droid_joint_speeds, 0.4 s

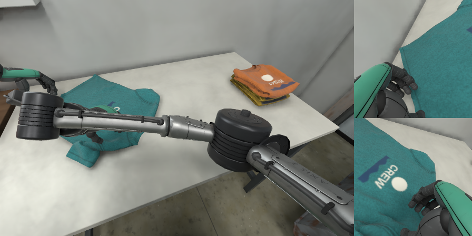R joints 79 -12 -79 84 28 -111 110, 457 182 57, 5 12 -99, 89 -45 -1, 38, tips 15 20 124, 21 73 125, 4 74 125, -12 73 122, -28 75 109. L joints 85 56 -69 48 109 -63 -46, 650 453 51, 0 -9 -100, -87 49 -4, 38, tips 15 -20 124, 21 -73 125, 4 -73 125, -13 -73 122, -27 -75 109. Torso joints 182. Base. Head -4 36. Camera 174 -5 425, 67 -6 -74, -7 -100 1

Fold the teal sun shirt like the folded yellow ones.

[-0.02, 0.00, -0.02, -0.01, -0.02, 0.02, 0.02, 0.60, 0.000, 0.000, 0.000, 0.000, 0.000, 0.000, 0.000, 0.000, 0.000, 0.000, 0.000, 0.000, 0.000, 0.000, 0.000, -0.03, 0.01, 0.01, 0.02, 0.01, 0.02, 0.00, 0.61, 0.000, 0.000, 0.000, 0.000, 0.000, 0.000, 0.000, 0.000, 0.000, 0.000, 0.000, 0.000, 0.000, 0.000, 0.000, 0.001, 0.000, 0.000, 0.000, 0.00, 0.00]
